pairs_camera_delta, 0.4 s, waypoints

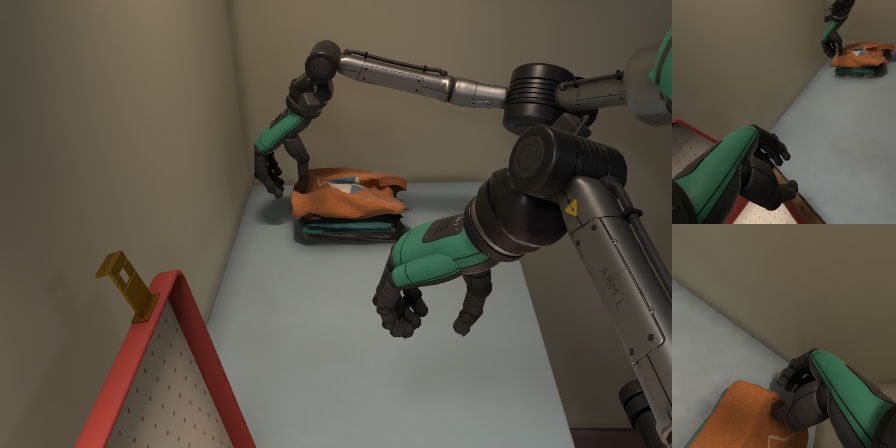R -79 -63 1168, 22 84 50, -97 15 17, 24, tips 15 27 125, 21 66 125, 4 66 125, -13 67 122, -28 69 109. L 98 87 661, 10 80 59, 88 21 -43, 29, tips 15 -25 124, 21 -69 125, 4 -69 125, -13 -69 122, -27 -71 109. Base. Camera 630, -5 -85 -53

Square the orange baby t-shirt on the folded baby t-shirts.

R: position x=+0 y=-21 z=-13 rotation rx=-0.3 ry=-3.4 rz=+1.0 grip=+2 thumb thumb_x=+0 thumb_y=+0 thumb_z=+0 index index_x=+0 index_y=+1 index_z=+0 middle middle_x=+0 middle_y=+1 middle_z=+0 ring ring_x=+0 ring_y=+0 ring_z=+0 little little_x=+0 little_y=+1 little_z=+0 | L: position x=+0 y=+0 z=+0 thumb thumb_x=+0 thumb_y=+0 thumb_z=+0 index index_x=+0 index_y=-1 index_z=+0 middle middle_x=+0 middle_y=-1 middle_z=+0 ring ring_x=+0 ring_y=+0 ring_z=+0 little little_x=+0 little_y=+0 little_z=+0 | base forward=+0 left=+0 turn_left=+0.0
